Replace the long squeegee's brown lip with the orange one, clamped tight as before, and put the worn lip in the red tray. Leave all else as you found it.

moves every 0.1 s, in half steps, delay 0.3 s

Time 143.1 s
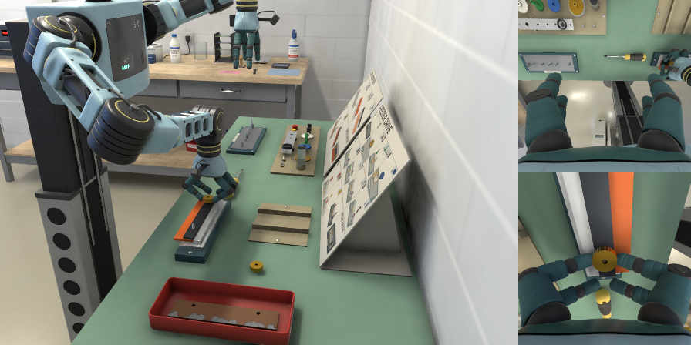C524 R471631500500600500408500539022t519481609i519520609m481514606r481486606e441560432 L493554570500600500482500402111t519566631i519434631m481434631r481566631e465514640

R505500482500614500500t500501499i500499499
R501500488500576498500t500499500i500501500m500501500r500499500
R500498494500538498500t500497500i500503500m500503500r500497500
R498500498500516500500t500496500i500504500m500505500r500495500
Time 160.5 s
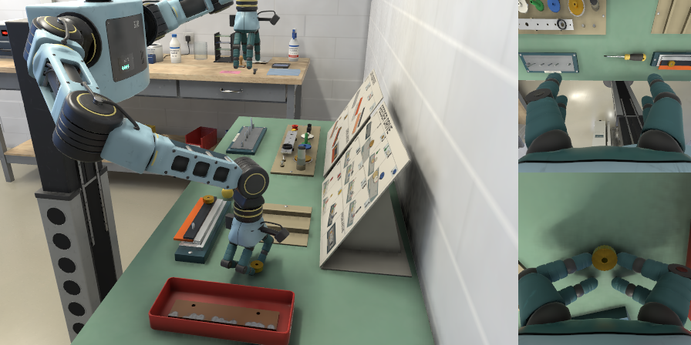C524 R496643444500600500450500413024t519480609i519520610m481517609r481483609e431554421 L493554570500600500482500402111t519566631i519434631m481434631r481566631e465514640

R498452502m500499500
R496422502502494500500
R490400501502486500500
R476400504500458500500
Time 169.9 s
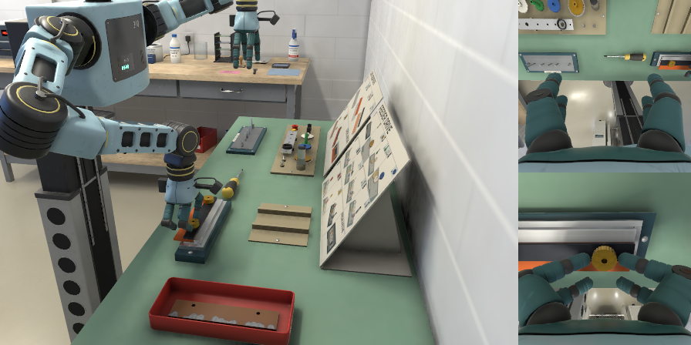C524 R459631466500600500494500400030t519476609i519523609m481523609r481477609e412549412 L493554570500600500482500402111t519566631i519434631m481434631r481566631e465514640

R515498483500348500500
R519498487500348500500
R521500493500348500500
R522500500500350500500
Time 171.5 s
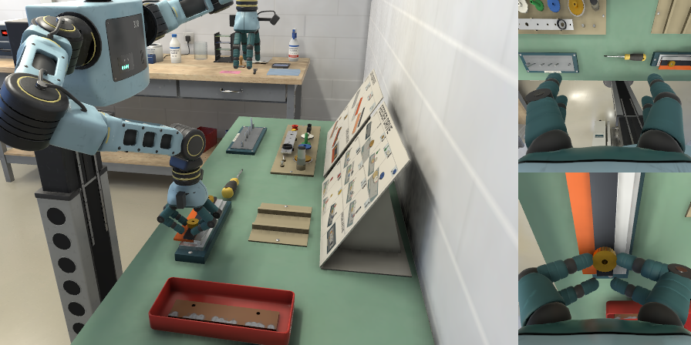C524 R463631461500600500596500472022t519481609i519520609m481515607r481485607e413545411 L493554570500600500482500402111t519566631i519434631m481434631r481566631e465514640

R488498523500650498500e506510504
R494498524500652500500e512510505
R500498524502652500500
R504500524500652500500
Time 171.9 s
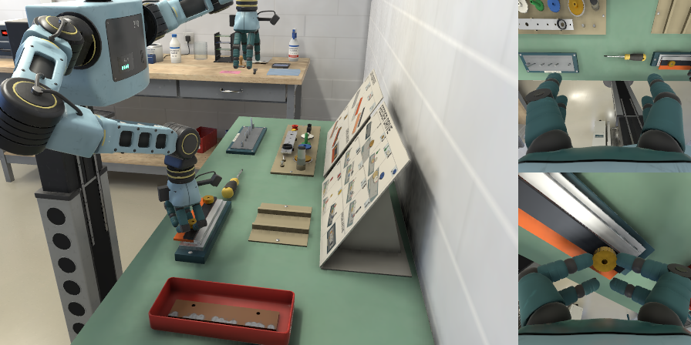C524 R460631464500600500538500407022t519481609i519520609m481514607r481486607e411547411 L493554570500600500482500402111t519566631i519434631m481434631r481566631e465514640

R508500523500652500500
R513498519500652500500
R517498515500652500500
R519500509500650498500
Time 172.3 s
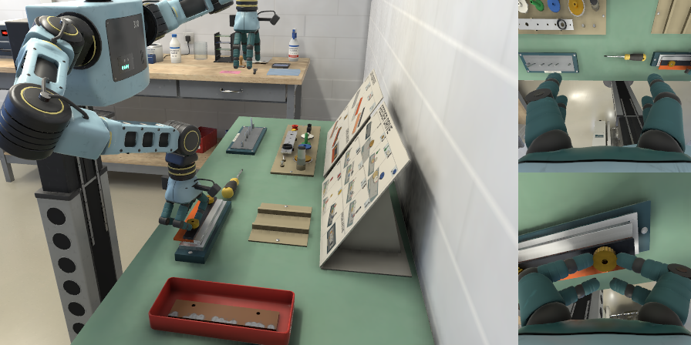C524 R460631468500600500451500413022t519481609i519520609m481514607r481486607e413550412 L493554570500600500482500402111t519566631i519434631m481434631r481566631e465514640

R522500506500650498500e513514509
R522500500500652498500
R520498495500652500500
R519498489500652500500
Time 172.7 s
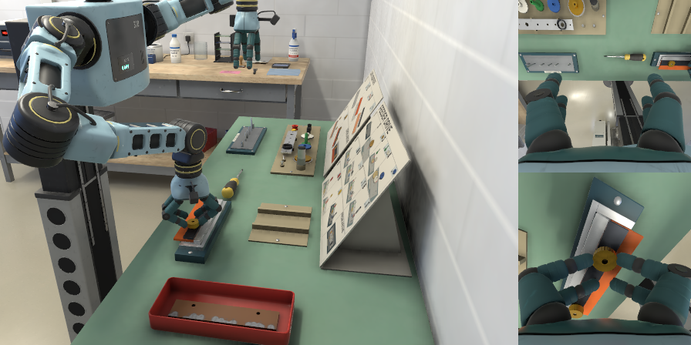C524 R463631470500600500401500484022t519481609i519520609m481514607r481486607e415554414 L493554570500600500482500402111t519566631i519434631m481434631r481566631e465514640

R515498485500652500500
R511500481500650500500
R508500479500650500500
R502500478500650500500
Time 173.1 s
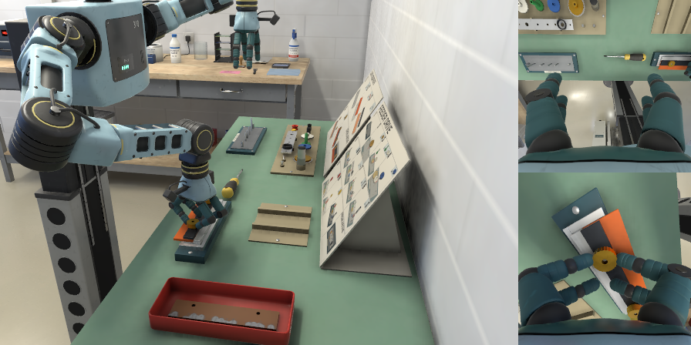C524 R467631469500600500426500567022t519481609i519520609m481514607r481486607e416556415 L493554570500600500482500402111t519566631i519434631m481434631r481566631e465514640

R499498480500632500500t500502500i500497499e488500497
R497498486500596500500t500501500i500501500e492496495
R499498492500556500500t500498500i500502500m500502500r500498500
Rt500496499i500504499m500505500r500495500
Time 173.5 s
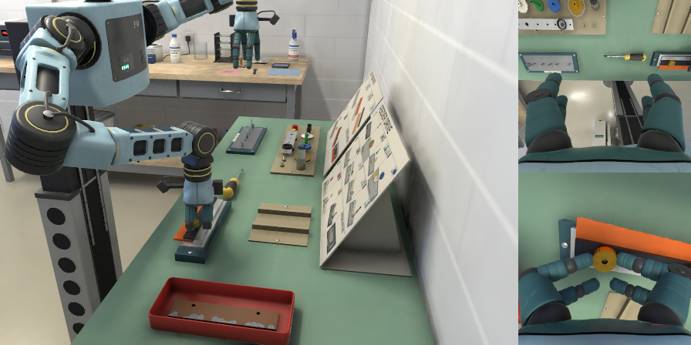C524 R468631465500600500506500600022t519481609i519520609m481514607r481486607e414557415 L493554570500600500482500402111t519566631i519434631m481434631r481566631e465514640

R498500500i500503499
Rt500497500i500503500
Rt500499500i500501500m500505501r500496501
Rr500496501
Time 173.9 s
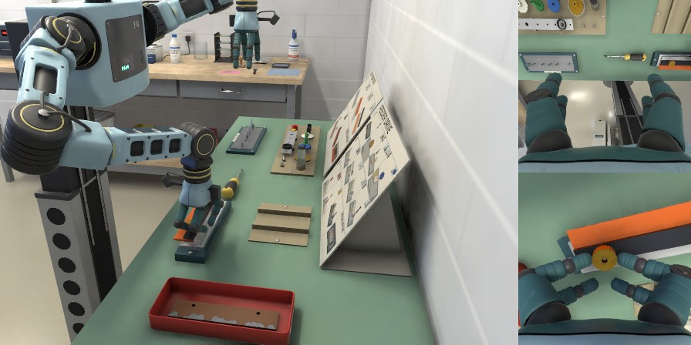C524 R468631463500600500539500592028t519478609i519522609m481517607r481483607e412557415 L493554570500600500482500402111t519566631i519434631m481434631r481566631e465514640

Rm500504502r500496502
R498498502498488498500
R500498506498470498500
R499500512498430500500
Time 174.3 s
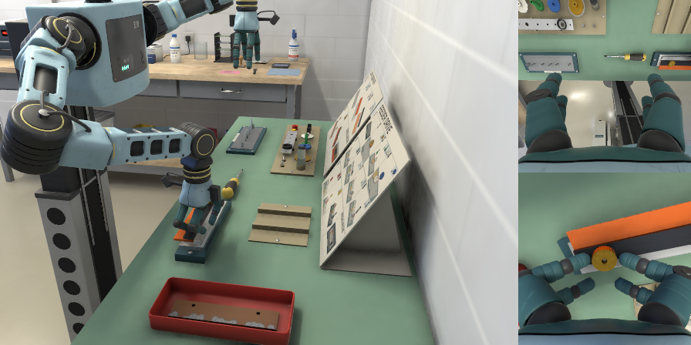C524 R468631463500600500539500592031t519477609i519524609m481521608r481479608e412557415 L493554570500600500482500402111t519566631i519434631m481434631r481566631e465514640

R499500518500390500500
R496500522500364500500
R494498524500352500500
R486498523498350500500
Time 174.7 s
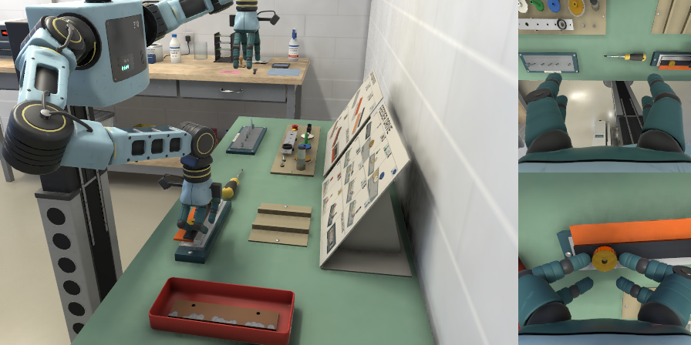C524 R468631465500600500515500599031t519477609i519524609m481523609r481477609e413557415 L493554570500600500482500402111t519566631i519434631m481434631r481566631e465514640

R482498521498348500500e514488499
R479500514498350500500
R477500510500350500500
R476500504500350502500
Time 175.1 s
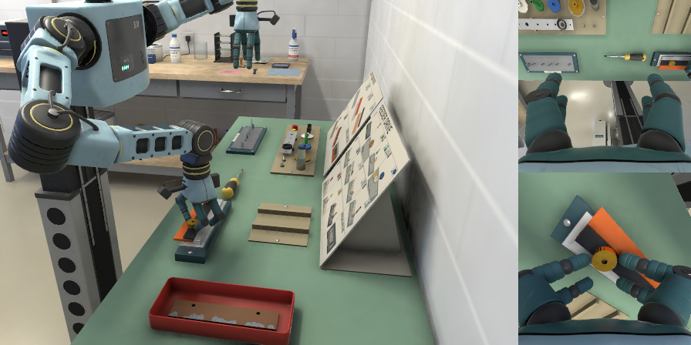C524 R467631468501600500434501575031t519477609i519524609m481523609r481477609e415557415 L493554570500600500482500402111t519566631i519434631m481434631r481566631e465514640

R474500500500348502500
R474498494500348500500
R475498490500348500500
R479498484500350500500
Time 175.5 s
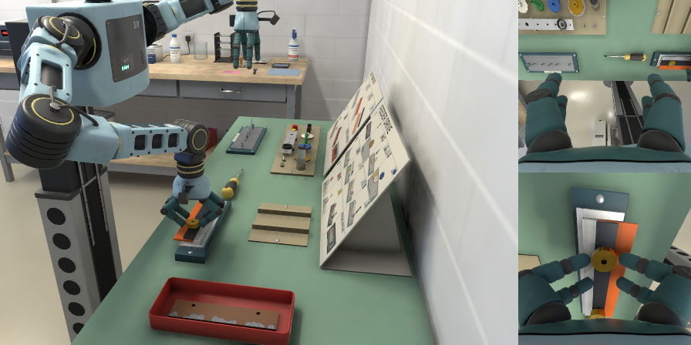C524 R464631470500600500400500496031t519477609i519524609m481523609r481477609e416554414 L493554570500600500482500402111t519566631i519434631m481434631r481566631e465514640

R483500483498350500500e491478491
R490500479498350500500e493476491
R494498477498348500500e493476491
R500498476500348500500
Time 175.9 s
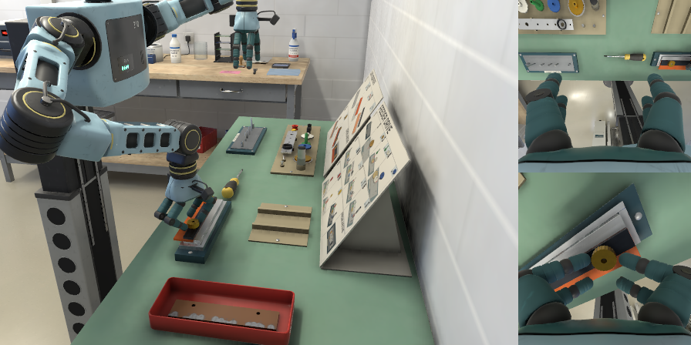C524 R460631468500600500441500419031t519477609i519524609m481523609r481477609e414551413 L493554570500600500482500402111t519566631i519434631m481434631r481566631e465514640

R504498476500348502500
R510500479500350502500
R513500481498350500500
R517500487500350500500
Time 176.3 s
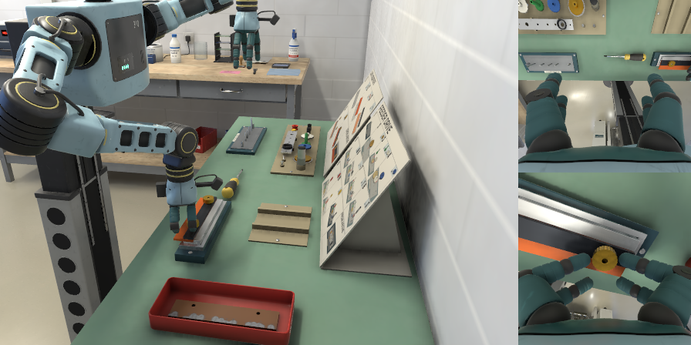C524 R459631464501600500527500404031t519477609i519524609m481523609r481477609e412547411 L493554570500600500482500402111t519566631i519434631m481434631r481566631e465514640

R521498492500348500500
R522498498500348500500e524492504
R522498502498354500500t500505500i500495500m500495500r500505500
R516498501498386500500
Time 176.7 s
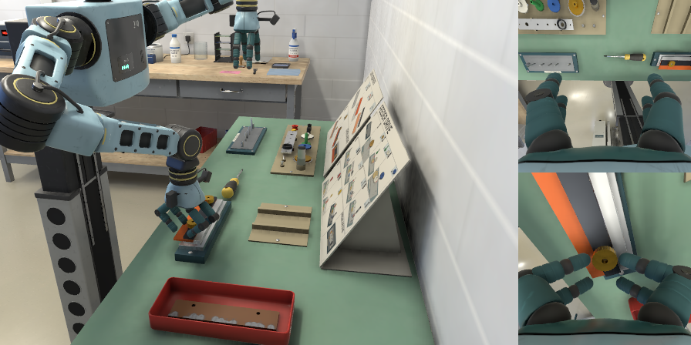C524 R462631461500600500592500460031t519477609i519524609m481523609r481477609e412546411 L493554570500600500482500402111t519566631i519434631m481434631r481566631e465514640

R510498503498426500500i500495500m500495500
R502500500500474500500t500499500i500495500m500495500r500505500
R496500500500514500500t500501499i500498498m500499499r500501499
R486500497500566500500t500503498i500496497m500497498r500503498
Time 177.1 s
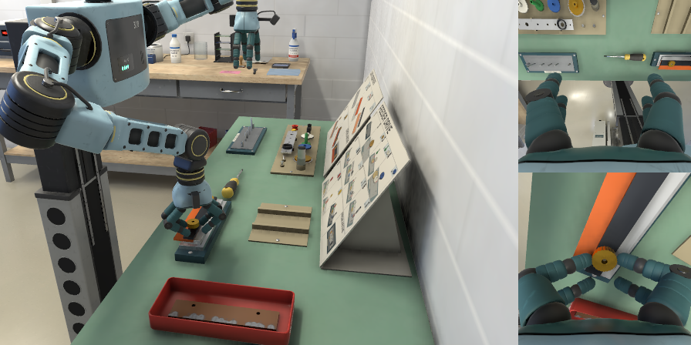C524 R466631461500600500593500537024t519480609i519521609m481519609r481480609e416545412 L493554570500600500482500402111t519566631i519434631m481434631r481566631e465514640

R478500496500610500500t500504498i500496497r500503498
R474500500500638500500t500504498i500495497m500497498r500503498
R475498506500648498500
R475498510500650498500t500503499
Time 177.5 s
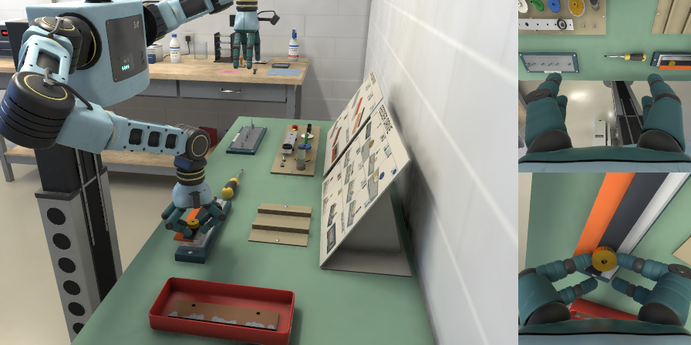C524 R465631461500600499597500524023t519480608i519520609m481516608r481483608e416545412 L493554570500600500482500402111t519566631i519434631m481434631r481566631e465514640

R479498514500652498500
R483500519502652498500e498506502
R486500521502652498500e504508504
R492500523502652498500e508510505
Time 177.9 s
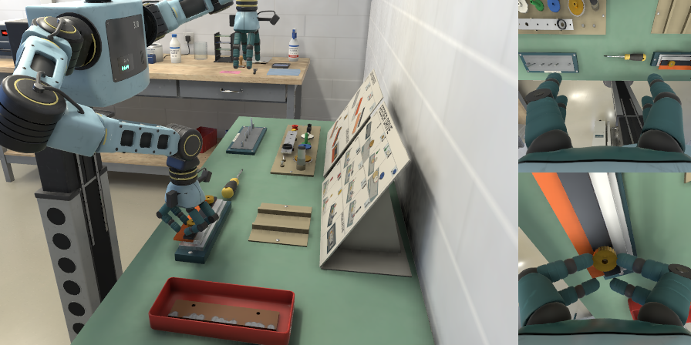C524 R461631461500600499581499441022t519481608i519520609m481514606r481486606e412546411 L493554570500600500482500402111t519566631i519434631m481434631r481566631e465514640

R496500524500652500500
R502498524500652500500
R506498523502650500500
R513500519502650498500
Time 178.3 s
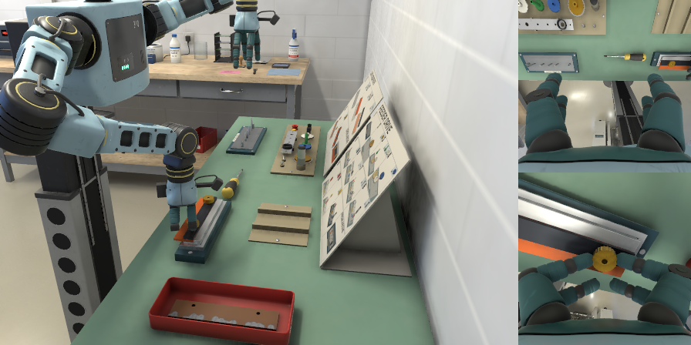C524 R459631465501600500504500400022t519481609i519520609m481514606r481486606e412548411 L493554570500600500482500402111t519566631i519434631m481434631r481566631e465514640

R515500515500652498500
R519500511500652500500
R521500508500652500500e515516509
R522498502500652500500
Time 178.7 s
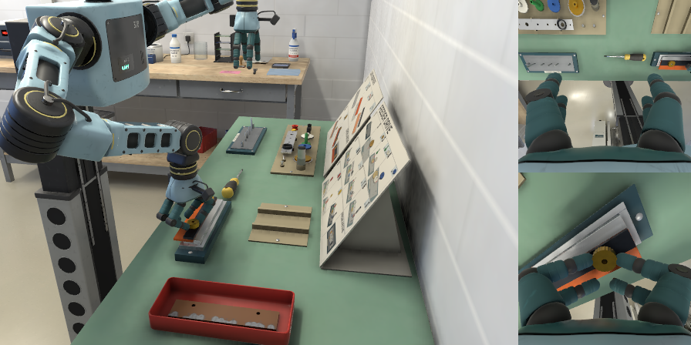C524 R461631469500600500425500434022t519481609i519520609m481514606r481486606e414551413 L493554570500600500482500402111t519566631i519434631m481434631r481566631e465514640

R520498495500652498500
R519498491500652498500
R517500487500652498500
R513500483500650500500
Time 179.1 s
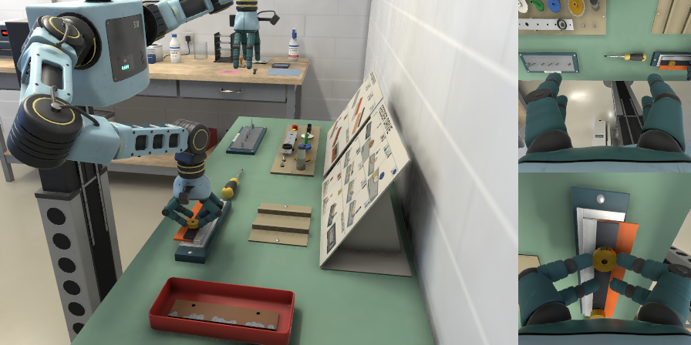C524 R465631470500600499402500518022t519481609i519520608m481514606r481486606e416554415 L493554570500600500482500402111t519566631i519434631m481434631r481566631e465514640

R510500479500650498500
R504500478500650498500e486502497
R500498478500646498500i500496499e486498495
R495498482502614500500t500501500i500499500
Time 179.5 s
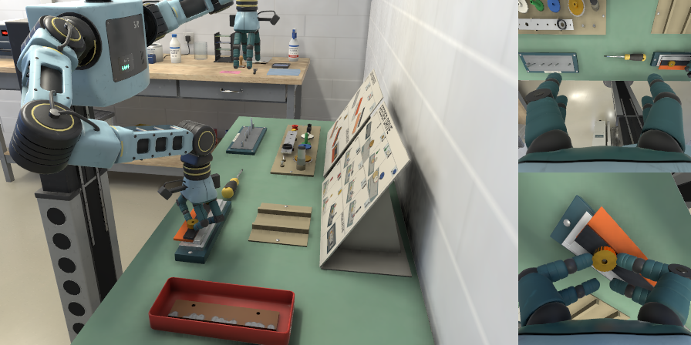C524 R468632467500600499453500588022t519481609i519519608m481514606r481486606e416557415 L493554570500600500482500402111t519566631i519434631m481434631r481566631e465514640

R495498488502576500500t500499500i500501500m500501500r500499500
R496500496500538500500t500497500i500503499m500503500r500497500
Rt500496500i500503500m500505500r500495500
Ri500503500m500504500r500496500
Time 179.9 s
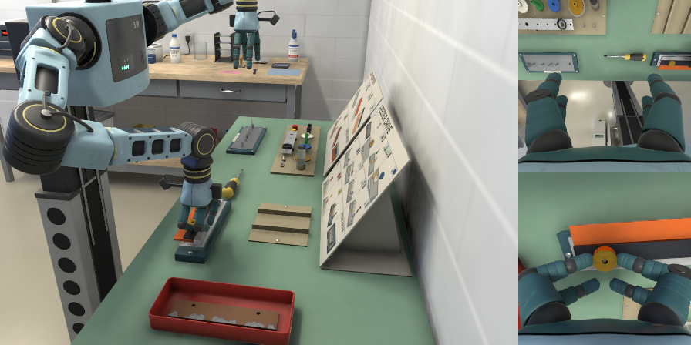C524 R468631464500600500529500596023t519481609i519520609m481514606r481486606e413557415 L493554570500600500482500402111t519566631i519434631m481434631r481566631e465514640

Ri500501500m500505501r500495501
Rm500505502r500496502
R498498500r500496502
R498498500500494500500
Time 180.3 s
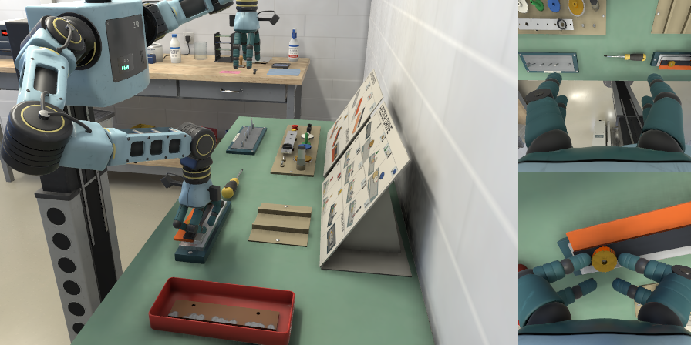C524 R468632464500600500539500592030t519477609i519523609m481518606r481482606e412557415 L493554570500600500482500402111t519566631i519434631m481434631r481566631e465514640

R500498502500482500500m500502501r500498501
R501498508500450500500
R501498514500408500500
R499498520500374500500
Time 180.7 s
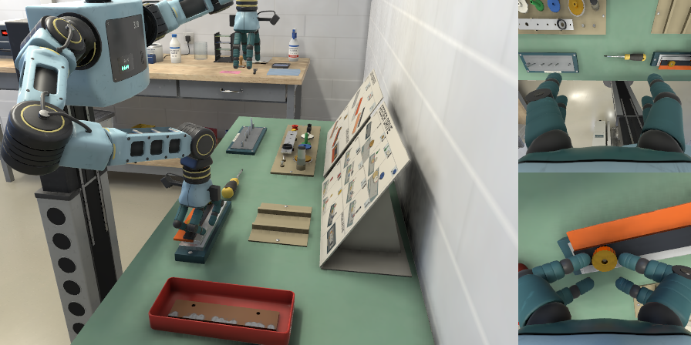C524 R468631463500600500538500593030t519476609i519523609m481522608r481478608e412557415 L493554570500600500482500402111t519566631i519434631m481434631r481566631e465514640

R494500524500356500500
R490498523500352500500
R484500521500350500500e512488499
R481498517500350500500
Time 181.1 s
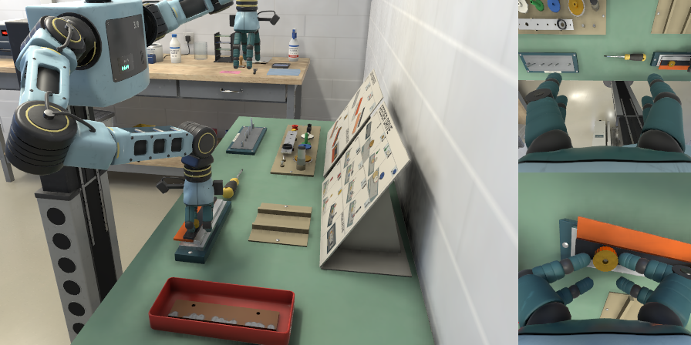C524 R469631466500600500484500599030t519476609i519523609m481523609r481477609e414557415 L493554570500600500482500402111t519566631i519434631m481434631r481566631e465514640

R477500512500348500500
R475500508500348500500
R474500504500348500500
R474498498500350500500
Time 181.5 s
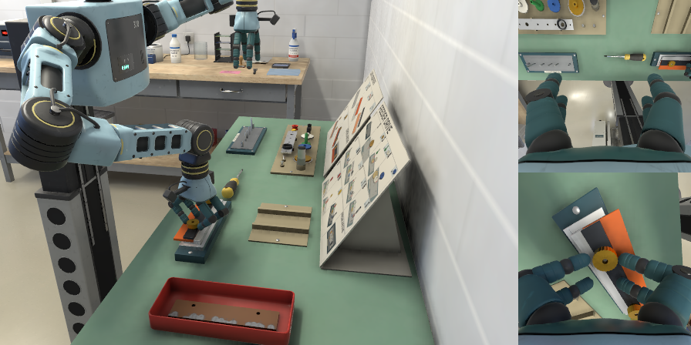C524 R466631469500600500413500550030t519476609i519523609m481523609r481477609e416556415 L493554570500600500482500402111t519566631i519434631m481434631r481566631e465514640

R475498492500350500500
R479500486500350500500
R481500483500348500500e491478491
R488500479500348500500e491474489
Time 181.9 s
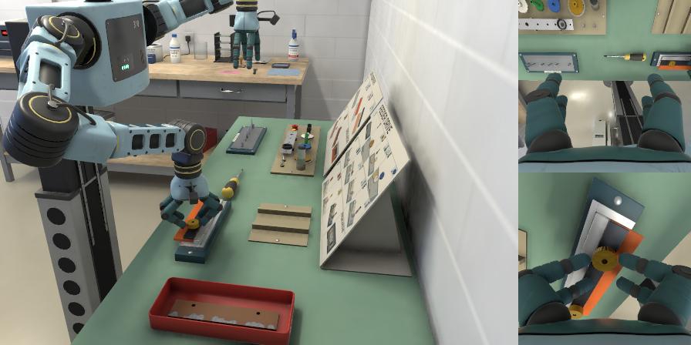C524 R462631470500600500407500463030t519476609i519523609m481523609r481477609e415553414 L493554570500600500482500402111t519566631i519434631m481434631r481566631e465514640

R490498477500348500500
R496498478500350500500
R500500478500350500500
R508500479500350498500
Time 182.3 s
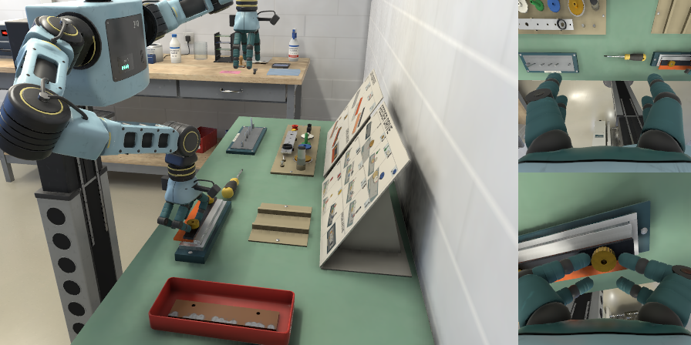C524 R459632466500600500472500404030t519476609i519523609m481523609r481477609e413550412 L493554570500600500482500402111t519566631i519434631m481434631r481566631e465514640

R512500479498348500500
R515498483498348500500
R519498489500348500500
R521498493500348500500e520490501
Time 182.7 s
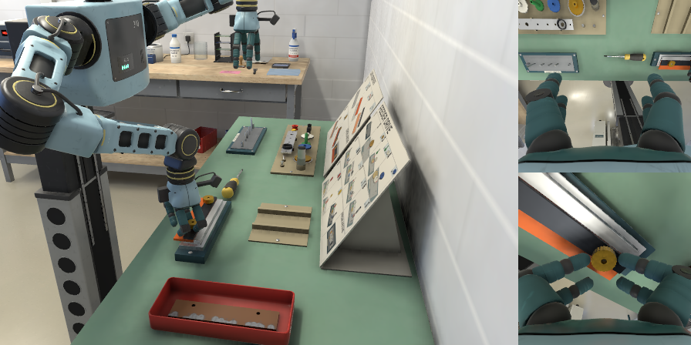C524 R460632462500600500557500418030t519476609i519523609m481523609r481477609e412547411 L493554570500600500482500402111t519566631i519434631m481434631r481566631e465514640

R522498500500348500500
R520498501500370498500t500505500i500495500m500495500r500505500
R514500503500406500500
Rt500505500
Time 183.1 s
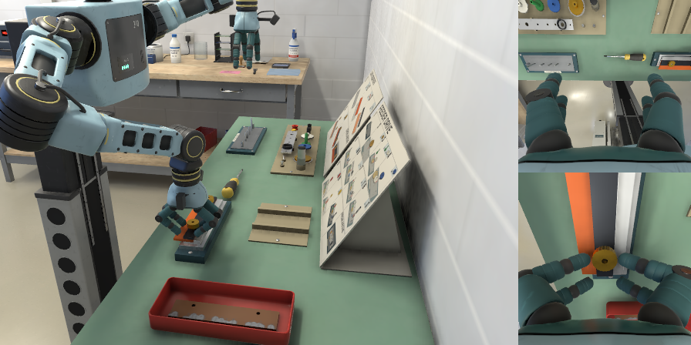C524 R464631461500600500600500494030t519476609i519523609m481523609r481477609e413546411 L493554570500600500482500402111t519566631i519434631m481434631r481566631e465514640

R500500500498492500500t500499500i500501500m500495500r500505500
R492500499500540500500t500501499i500499499m500499500r500501500
R484500497500588500500t500503498i500496497m500497498r500502498
R478500498500626500500t500505498i500494497m500497498r500503498
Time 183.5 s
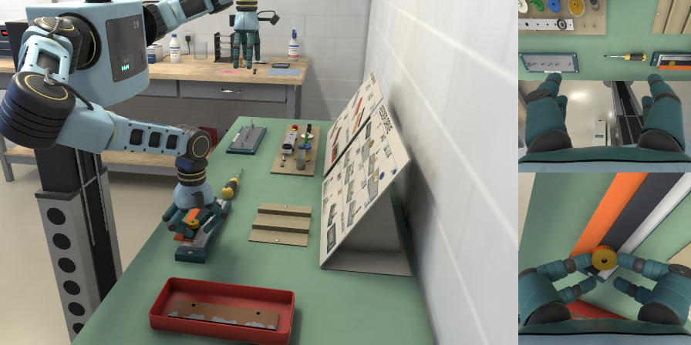C524 R466631461500600500590500544024t519480609i519520609m481519609r481482609e416545412 L493553570500600500482500402111t519566631i519434631m481434631r481566631e465514640

R474498502500644500500t500504498
R473498508500650500500
R477498512500652500500i500494498
R481498519500652500500e498506502
